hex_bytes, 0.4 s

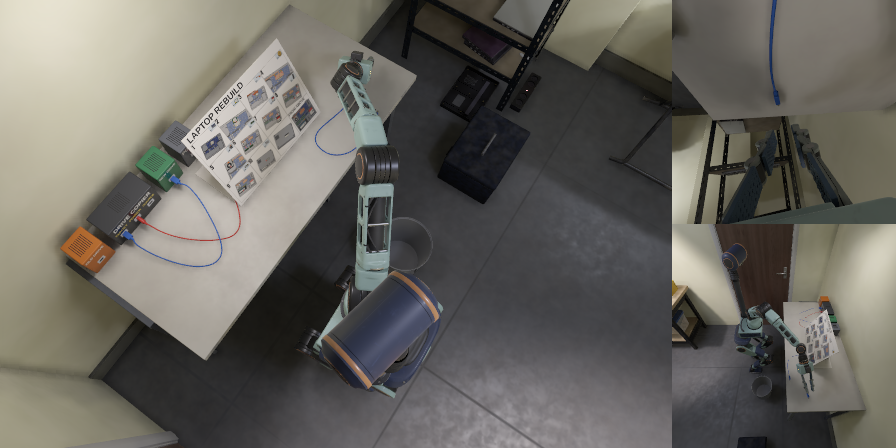R 85 1399 1060, 23 65 72, -96 4 26, 28. Base. Camera 1501, 0 94 33, 100 0 0

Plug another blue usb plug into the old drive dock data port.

7D27FD8AD86A8F7915CB3800800800
